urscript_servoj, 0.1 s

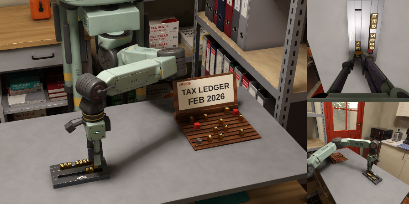R joints -23 107 84 88 74 96 26, 730 -213 68, 1 0 -100, -100 5 -1, 16. Torso joints 597. Base. Camera 1943 -467 998, -81 29 -51, 34 94 0
servoj([-0.3999, 1.8617, 1.4606, 1.5318, 1.2902, 1.6813, 0.4604])
rq_move(220)
set_torso([0.597])
set_base([0.000, 0.000, 0.0000])

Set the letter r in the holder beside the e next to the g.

servoj([-0.4118, 1.8624, 1.4635, 1.5661, 1.3106, 1.6587, 0.4422])
rq_move(228)
